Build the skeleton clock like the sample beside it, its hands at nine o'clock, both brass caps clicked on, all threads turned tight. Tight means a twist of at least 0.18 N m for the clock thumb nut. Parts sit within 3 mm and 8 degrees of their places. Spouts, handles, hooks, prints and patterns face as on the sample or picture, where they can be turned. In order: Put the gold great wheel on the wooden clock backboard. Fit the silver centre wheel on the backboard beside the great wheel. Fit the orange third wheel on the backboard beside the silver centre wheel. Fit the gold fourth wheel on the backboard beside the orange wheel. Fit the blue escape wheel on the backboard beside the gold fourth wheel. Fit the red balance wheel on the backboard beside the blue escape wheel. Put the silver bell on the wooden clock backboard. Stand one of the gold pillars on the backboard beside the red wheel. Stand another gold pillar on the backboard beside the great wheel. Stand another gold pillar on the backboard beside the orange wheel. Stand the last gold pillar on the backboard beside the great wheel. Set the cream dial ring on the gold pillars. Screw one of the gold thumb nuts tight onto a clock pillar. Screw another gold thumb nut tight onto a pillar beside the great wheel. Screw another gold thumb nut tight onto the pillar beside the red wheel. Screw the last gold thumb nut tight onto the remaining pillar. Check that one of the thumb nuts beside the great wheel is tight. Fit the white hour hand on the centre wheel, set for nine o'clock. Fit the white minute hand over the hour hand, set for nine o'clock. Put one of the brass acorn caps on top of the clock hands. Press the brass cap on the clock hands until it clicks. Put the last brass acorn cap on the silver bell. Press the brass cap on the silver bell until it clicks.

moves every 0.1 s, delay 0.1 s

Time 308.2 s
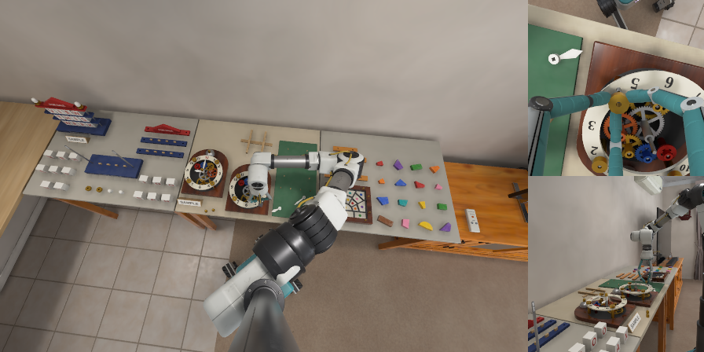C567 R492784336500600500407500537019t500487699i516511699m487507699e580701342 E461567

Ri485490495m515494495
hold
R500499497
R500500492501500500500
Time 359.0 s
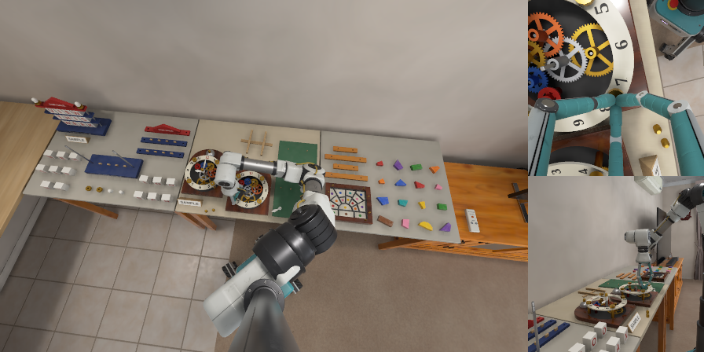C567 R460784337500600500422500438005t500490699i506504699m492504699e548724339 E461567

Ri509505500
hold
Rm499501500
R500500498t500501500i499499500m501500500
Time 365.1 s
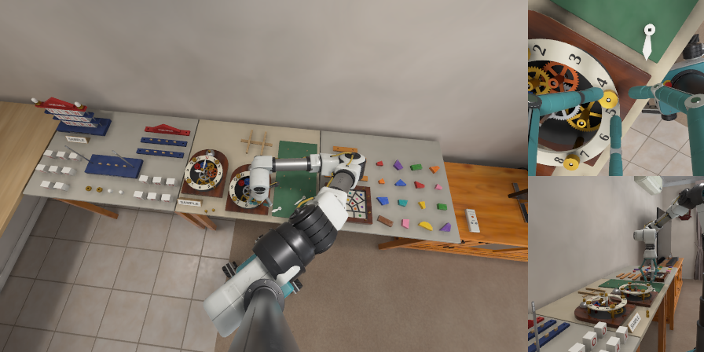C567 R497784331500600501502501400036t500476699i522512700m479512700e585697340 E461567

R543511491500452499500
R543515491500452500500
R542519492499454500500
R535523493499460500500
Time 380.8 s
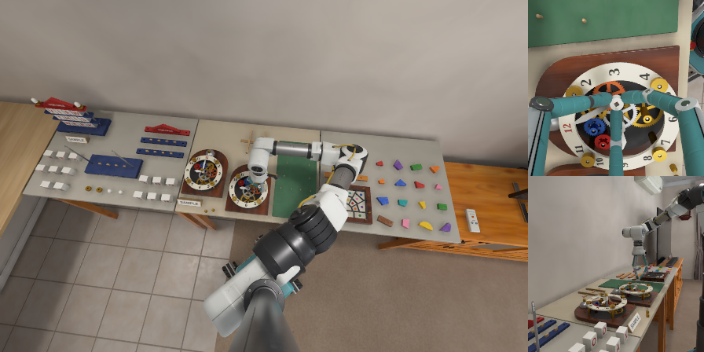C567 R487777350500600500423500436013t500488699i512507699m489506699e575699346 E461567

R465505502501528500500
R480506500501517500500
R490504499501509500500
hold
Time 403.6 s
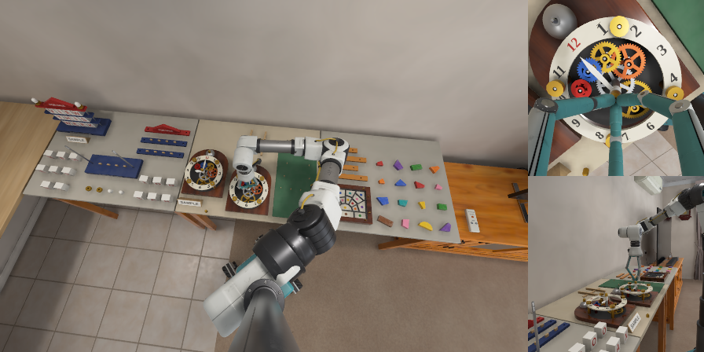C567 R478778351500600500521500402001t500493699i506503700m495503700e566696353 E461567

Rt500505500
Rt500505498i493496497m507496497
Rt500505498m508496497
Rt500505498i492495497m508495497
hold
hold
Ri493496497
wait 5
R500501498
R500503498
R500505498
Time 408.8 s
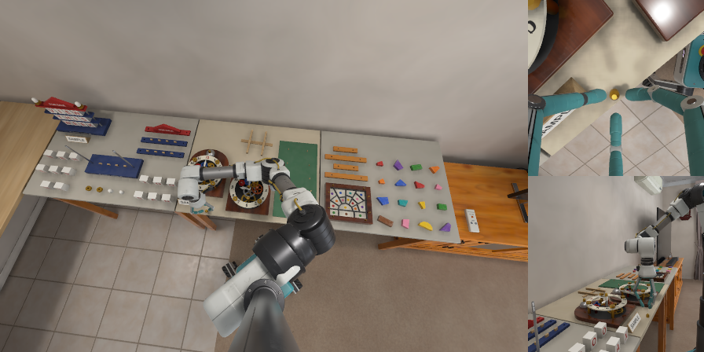C567 R420797325501600500521500402028t500480699i518510700m483510699e507719343 E461567

hold
hold
hold
hold
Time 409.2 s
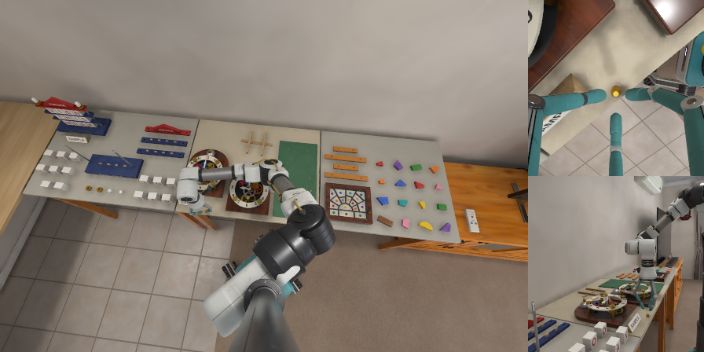C567 R420797325500600500521500402028t500480699i518510700m483510699e507719342 E461567

R500507499
R501515499
R501521498
R500521499
R500517499
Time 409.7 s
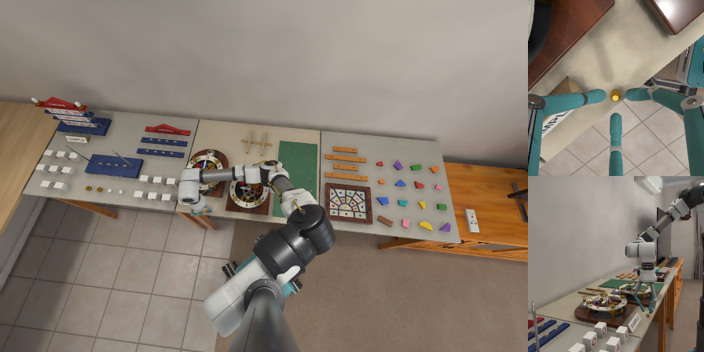C567 R420803325500600500521500402028t500480699i518510700m483510699e507721341 E461567

R500512499
R500506499
hold
R500500499
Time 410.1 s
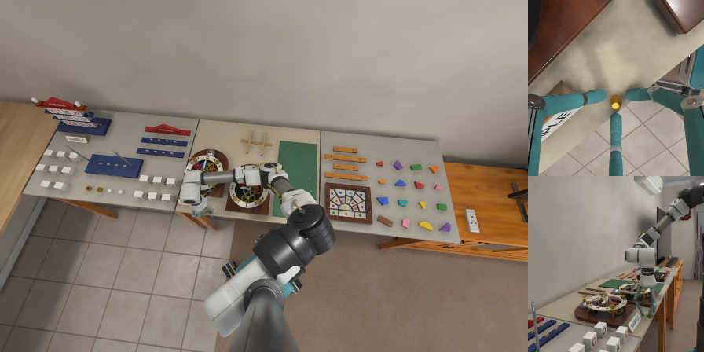C567 R420807325500600500521500402028t500480699i518510700m483510699e507722340 E461567

hold
hold
Rt500504500i495498500m504498500
hold
Rt500504500i495497500
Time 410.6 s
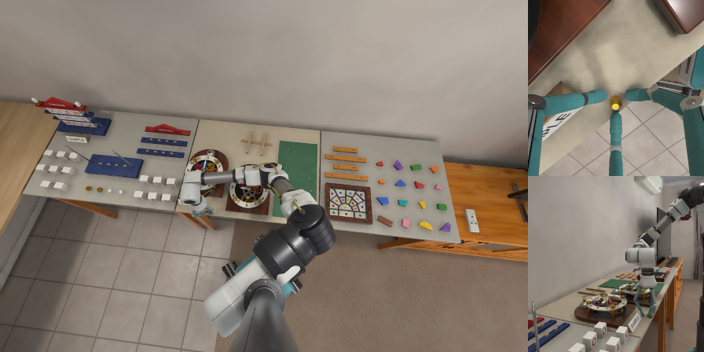C567 R420807325500600500521500402021t500483699i514509700m485509699e507722340 E461567

Rt500504500i495497500m504498500
Rt500504500i496497500
Rt500504500i495497500m504498500
Rt500499500i499499500m500499500
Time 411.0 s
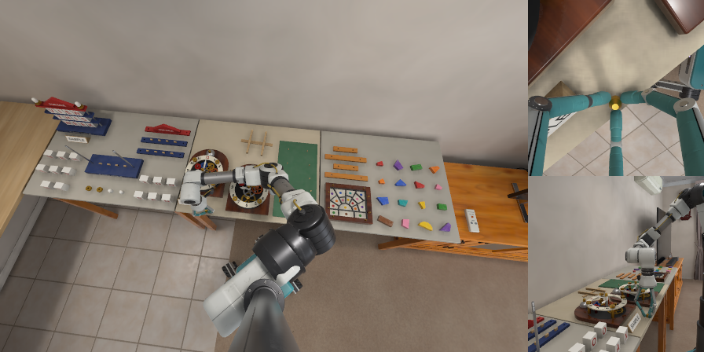C567 R420807325500600500521500402014t500486699i511506700m488507700e507722340 E461567

Rt500504499i494496498m505497498
Rt500505498i492496496m507496497
Rt500506498i492496497
Ri493496497
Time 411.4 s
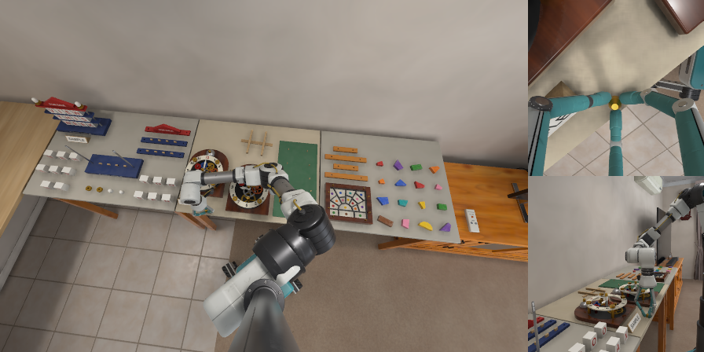C567 R420807325500600500521500402012t500487699i509506699m489506699e507722340 E461567

hold
Rm507496498
hold
hold
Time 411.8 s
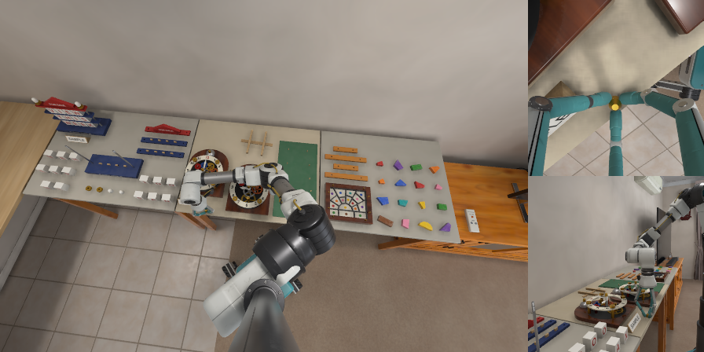C567 R420807325500600500521500402012t500487699i509506699m489506699e507722340 E461567

R500491499t500506498i492495497m509496497
R502481500
R508469507m509495497
R517462515500501500500
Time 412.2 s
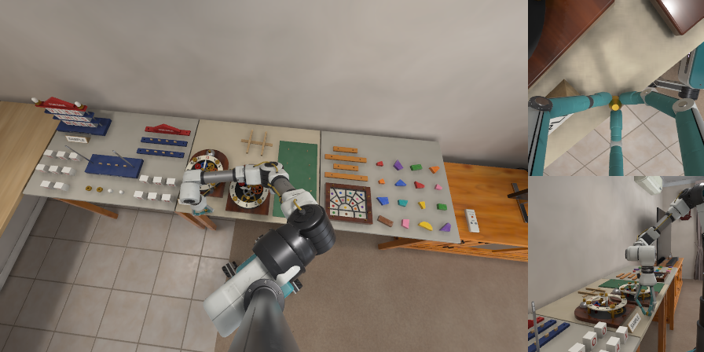C567 R420803325500600500521500402012t500487699i510506699m489507699e507721341 E461567

R528462527
R536467535500502500500
R542474540
R544479542500502500500
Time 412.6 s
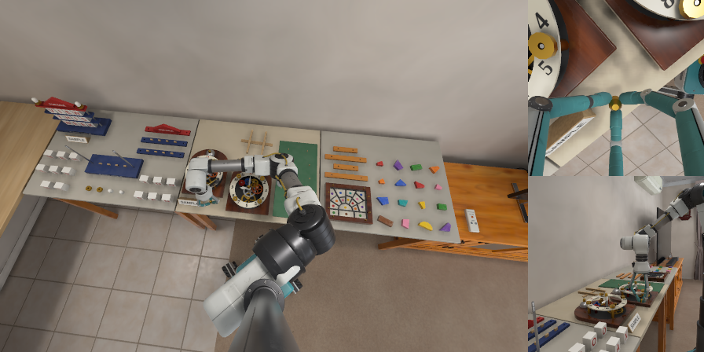C567 R431791335500600500519500402012t500487699i510506699m489507699e517716348 E461567

R546483543500502500500
R546486543500502499500
R546487543500502499500
R545487543500502499500
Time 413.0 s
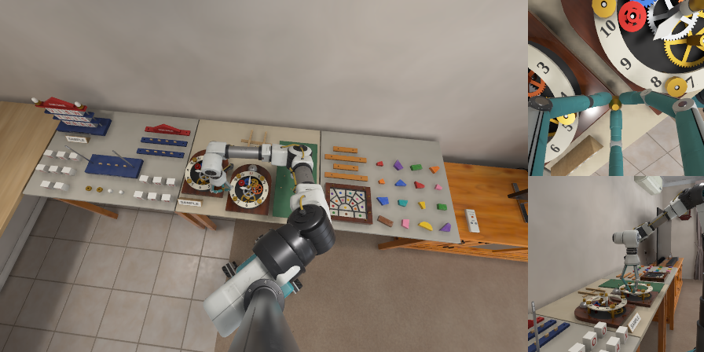C567 R449785353500600500516500401012t500487699i510506699m489507699e538707354 E461567

R545487543500502500500
R545487543500502500500
R546489543500502500500
R546493544500502499500
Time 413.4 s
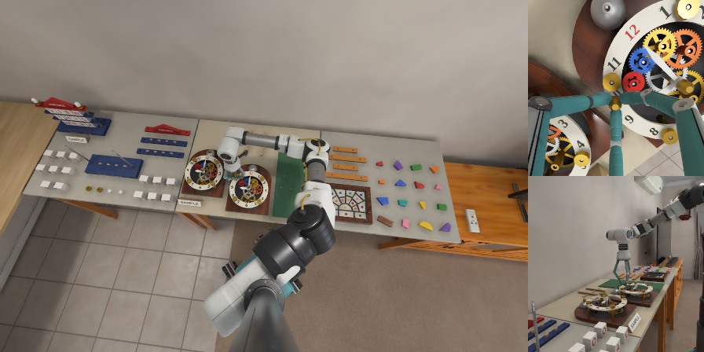C567 R465780369499600500514500401012t500487699i510505699m489507699e553700356 E461567

R545503542501502499500
R540513539501502500500
R529522527
R517525515500501500500
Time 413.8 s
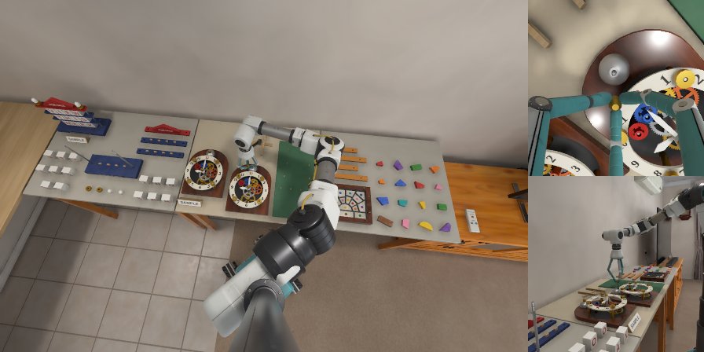C567 R479784383500600500512500401012t500487699i510505699m489506699e562696354 E461567

R507519506
R502511501
R501504499
hold
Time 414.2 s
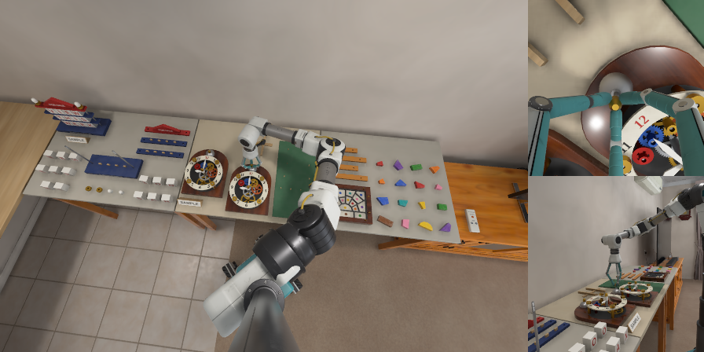C567 R481790385500600500511500401012t500487699i510505699m489506699e562697353 E461567

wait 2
R500500499500500499500
R500503499500500498500
R499505499
R499506499
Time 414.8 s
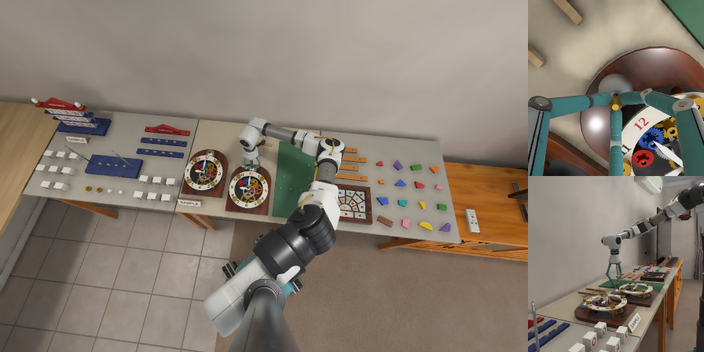C567 R481791385501600500511500401012t500487699i510505699m489506699e562698354 E461567

R500505499
R501505499
R500503499
hold
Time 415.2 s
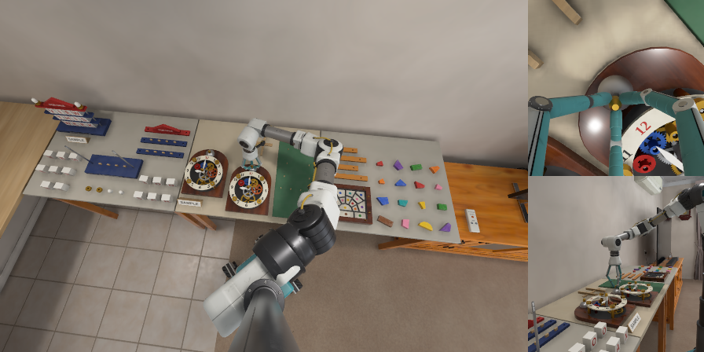C567 R481794385502600500511499401012t500487699i510505699m489507699e561699353 E461567

hold
hold
Rt500503499i496498498m504497498
Rt500501500i500500501m501500500
Rt500499500i501500500m499500500
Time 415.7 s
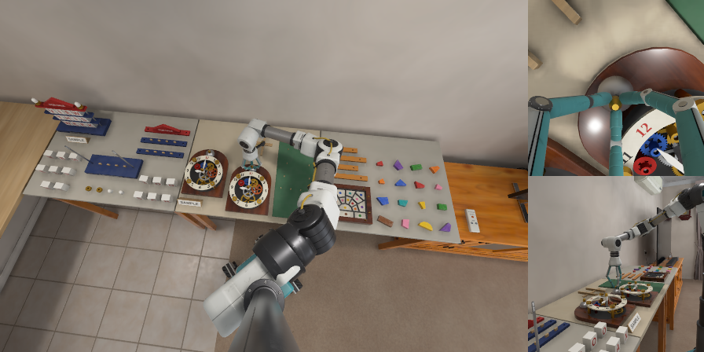C567 R481794385502600500511499401012t500487699i510506699m489507699e560699353 E461567

Rt500498500i501501500m499501500
Rt500497500i501501499m498501500
Rt500497500i502501500m497501500
Rt500498500i503501500m497501500
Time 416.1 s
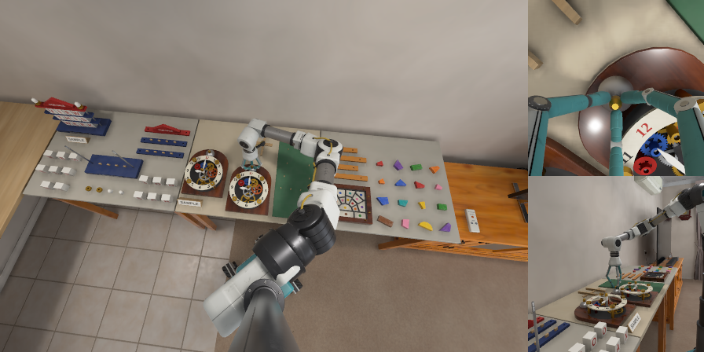C567 R481794385502600500511500401016t500485699i512507700m487508699e561699353 E461567

Rt500499500i504502500
Rt500499500
hold
R500497498t500499500
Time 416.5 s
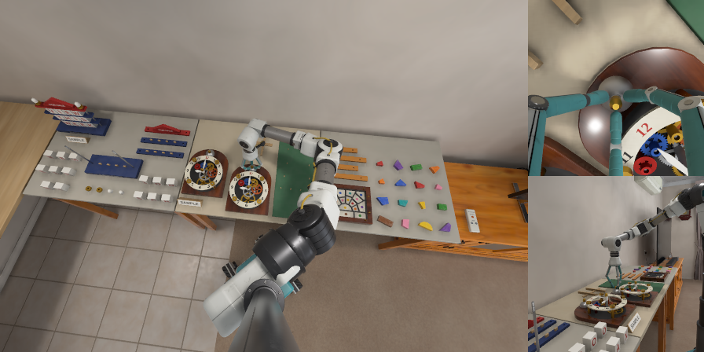C567 R481794385502600500511500401022t500483699i515509700m484509700e561699353 E461567

R500495498
R500492498500500501500
R500490498
R500490499
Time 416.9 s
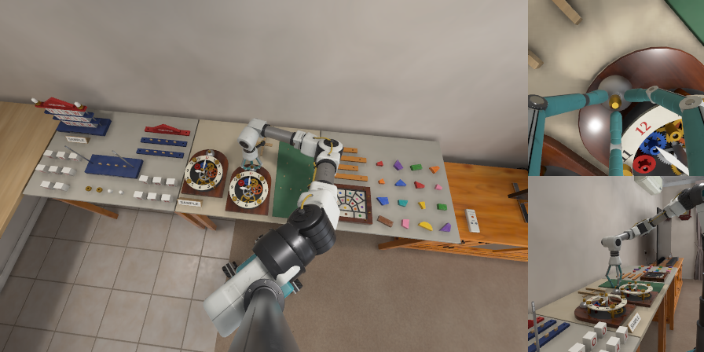C567 R481792385501600500511500401023t500482699i516509700m484509700e562698353 E461567

R499490498500500501500
R499492498
hold
R500497499
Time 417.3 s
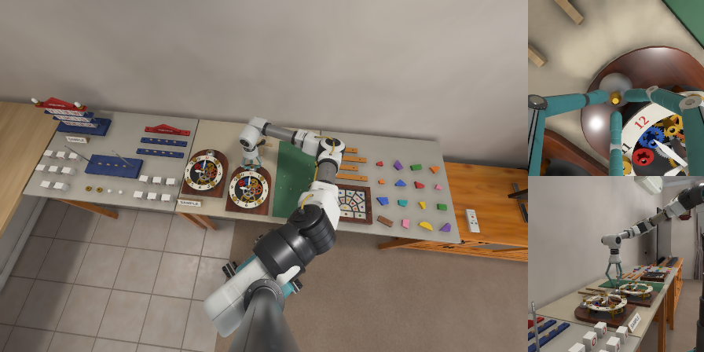C567 R481790385500600500511500401023t500482699i516509700m484509700e562697353 E461567

R500498499
hold
hold
Rt500504500i496498500m504498500
hold
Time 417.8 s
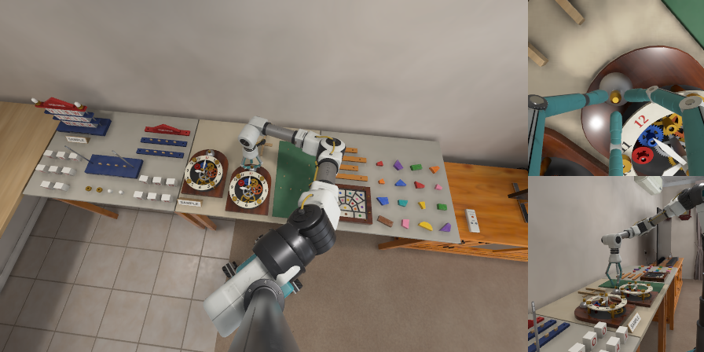C567 R481789385500600500511500401022t500483699i515509700m485509700e562697354 E461567

Ri496498500m504498500
Rt500504501i496497500m504497500
Ri496497500m504497500
Rt500504500i496497500m504497500
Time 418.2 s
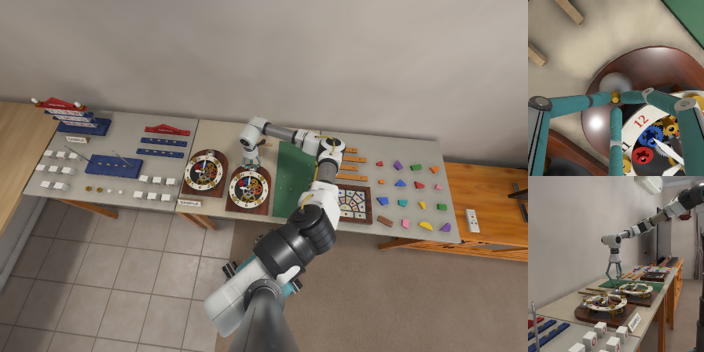C567 R481789385500600500511500401012t500488700i511506700m490506700e562697354 E461567

Rt500506500i495498500m505498500
Rt500506500i495498500m505498500
Rt500505500i495498500m505498500
Rt500504498i495497498m505497498
